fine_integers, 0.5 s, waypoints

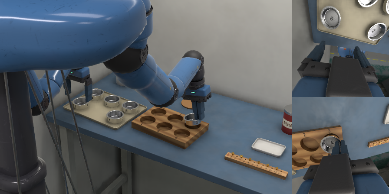R 659 -155 79, 0 -18 -98, 0 -98 18, 8. L 509 307 105, 0 0 -100, 0 -100 0, 94. Camera -783 -821 1027, 74 47 -48, 53 -85 0
65883,-15504,7912,29631,2,-2,765,50924,30699,10475,31416,13,-11,9400

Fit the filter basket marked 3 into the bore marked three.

65742,-15343,6877,29657,5,-2,0,50907,30706,10477,31416,13,-6,9400
